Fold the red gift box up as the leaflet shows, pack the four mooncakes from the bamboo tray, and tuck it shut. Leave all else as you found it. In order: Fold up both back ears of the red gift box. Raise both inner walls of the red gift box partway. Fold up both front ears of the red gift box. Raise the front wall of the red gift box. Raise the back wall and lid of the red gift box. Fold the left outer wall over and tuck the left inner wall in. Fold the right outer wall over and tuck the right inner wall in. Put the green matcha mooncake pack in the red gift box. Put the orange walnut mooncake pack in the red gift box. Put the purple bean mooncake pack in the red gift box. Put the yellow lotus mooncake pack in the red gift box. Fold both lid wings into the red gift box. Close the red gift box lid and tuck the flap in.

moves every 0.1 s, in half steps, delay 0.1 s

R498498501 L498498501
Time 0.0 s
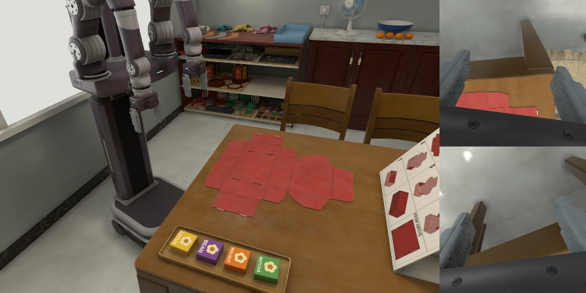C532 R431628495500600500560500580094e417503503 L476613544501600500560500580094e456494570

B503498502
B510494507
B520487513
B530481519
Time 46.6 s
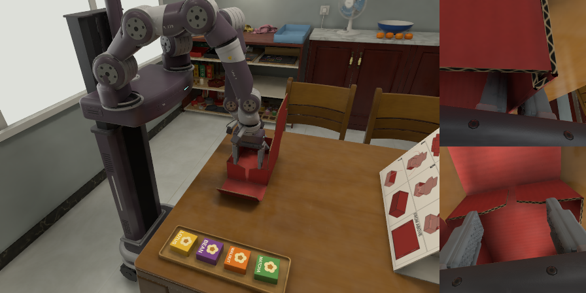C532 R524642446501600500406501535074e489524451 L548652490558580488537487592017e509537500

hold
L499500503
L499500503505498496490
R500502500 L500502506
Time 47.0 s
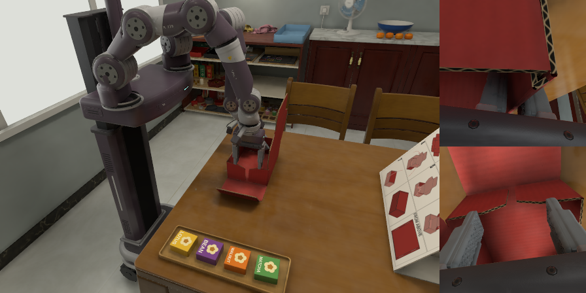C532 R524642446501600500406501535074e489524451 L548652490558580488537487592017e509537500

R498506501 L502504510509496496500
hold
L502506510509498496500
L501506508502498499500
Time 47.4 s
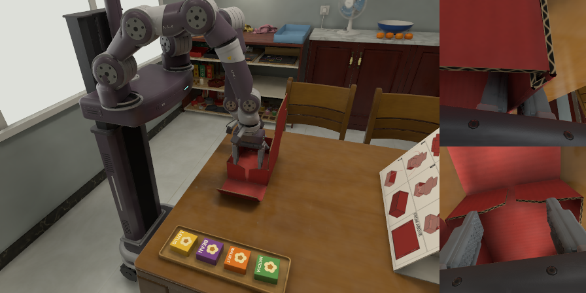C532 R524642446501600500406501535074e489525451 L548652490558580488537488592016e509537500

L501508508496498501500
L500508506491498504500
L500508504487498505506
R500506500 L501512504
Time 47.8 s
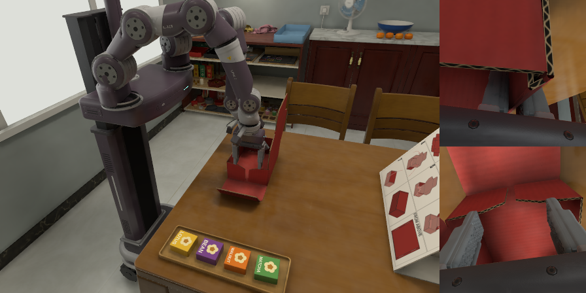C532 R524642446501600500406501535074e489525451 L547652490556581483536495593014e511537502

L502514506498500501500
L500518506
L501522508
L500522506
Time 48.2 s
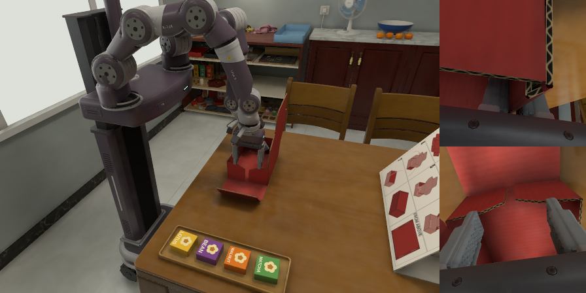C532 R524642446501600500406501535074e489525451 L547654489555581479536499593014e512538503

L500524506
L502528506
L502530506
hold
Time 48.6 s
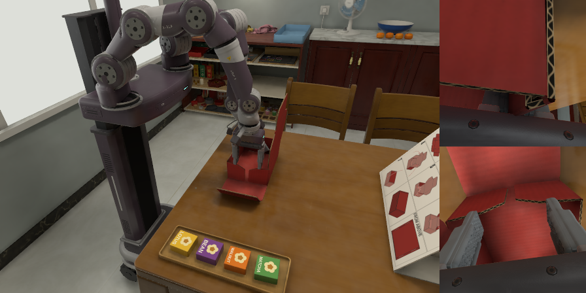C532 R524642446501600500406501535074e490525451 L547655489554582480535499594015e512540503

hold
hold
hold
hold
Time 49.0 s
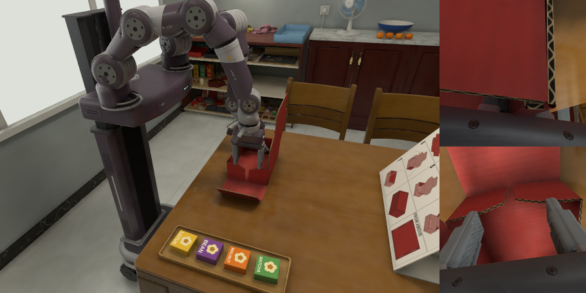C532 R524642446501600500406501535074e490525451 L547655489554582480536499593014e512539503

R494480500 L503516507
R485456495500504500487 L502510506
R474452478500516494500 L502508506
R459466463498528490487
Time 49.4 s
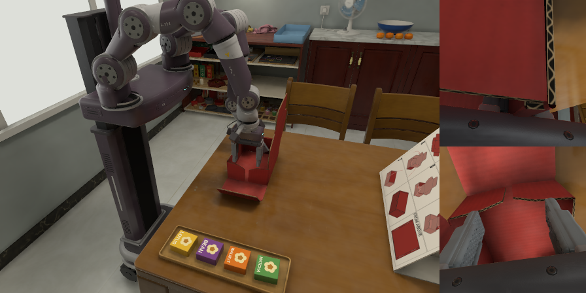C532 R523638446501600500407501536061e487521451 L547655490554582480536499593014e512539503

R453478452499534487500
R454484450499534487491
R461488451497534488500
R469494456497536488496
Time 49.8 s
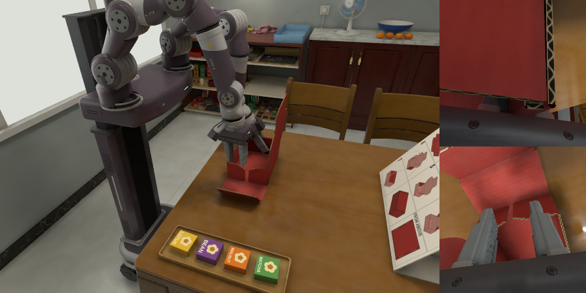C532 R513633436510599499418509557039e479513445 L547655490554582480536499593014e512539503

R481498464497536486500
R488498470498534486496
R491500473498534486500
R493502473500534483495
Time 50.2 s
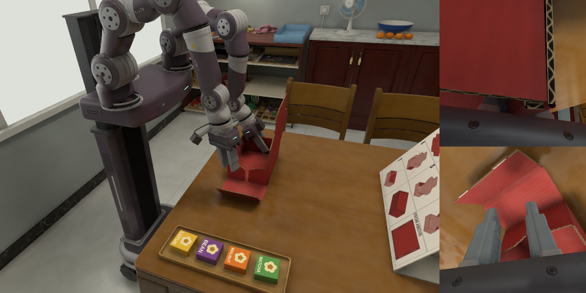C532 R509632428519598493437517576031e474511441 L547655490554582480536499593014e512539503

R495504472500532483500
R494502470501532482496
R494502470502534484500
R495502472502534484496
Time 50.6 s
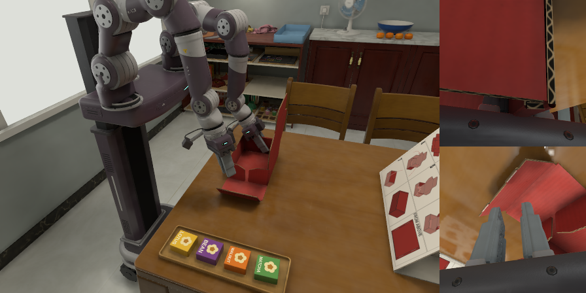C532 R507632421529595488460524589022e470512438 L547655490554582480536499593014e512539503

R495502472501532482500
R497504475500530483500
R498502486500520489500
Re369566572
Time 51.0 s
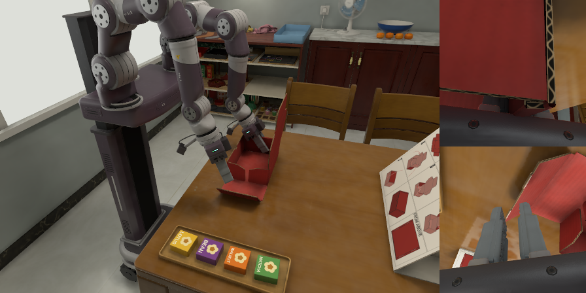C532 R506634414538591481488525596018e469514435 L547655490553582481536499593014e512539503

Re382554567
R499500498497502499496
R500502494499508496500
R500502494501512493500
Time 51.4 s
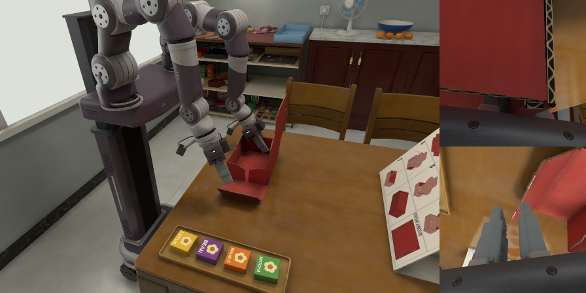C532 R506634414538590480490526596016e469514434 L547655490553582481536499593014e512539503

R499502492503514490500
R498504490502516488496
R501510487503520486500
R503514486509524484500
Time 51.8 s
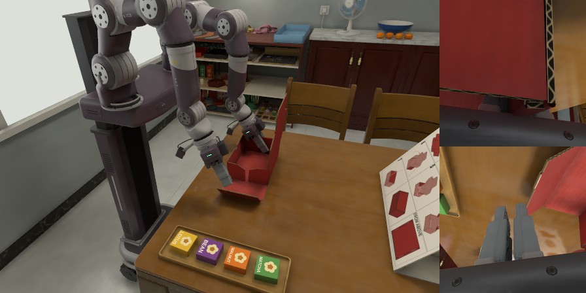C532 R506635411543587476504524597010e469517432 L547655490553582481536499593014e512539503

R503516486517522484500
R506518487526518485500
R506522489531516485500
R508526493531514485497
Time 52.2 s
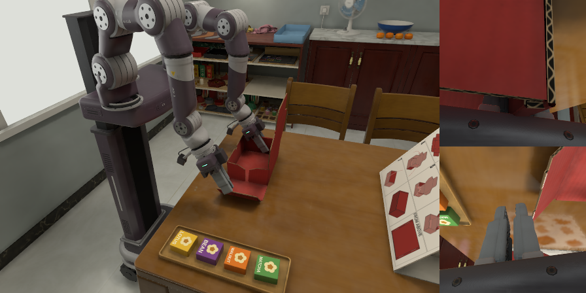C532 R507638408548585481520511597010e469521427 L547655490553582481536499593014e512539503

R510528498533512485500
R511530500533512485494
R512530502533512485500
R512530502532510483500
